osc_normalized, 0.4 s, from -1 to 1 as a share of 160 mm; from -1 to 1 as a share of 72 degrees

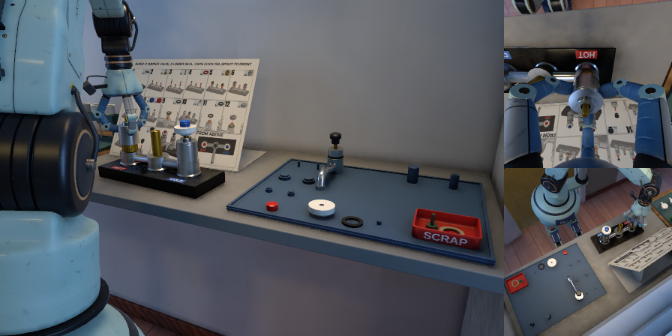R 363 284 108, 0 0 -100, 52 85 0, 40, tips 0 -31 134, 23 13 131, -23 13 132. Base. Camera -257 -404 308, 83 46 -32, 48 -88 -2

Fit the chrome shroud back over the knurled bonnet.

[-0.002, 0.001, -0.117, 0.000, 0.000, 0.000, 0.64, 0.000, -0.005, 0.007, 0.000, 0.000, 0.000, -0.004, -0.007, -0.007, 0.000, 0.000, 0.000]
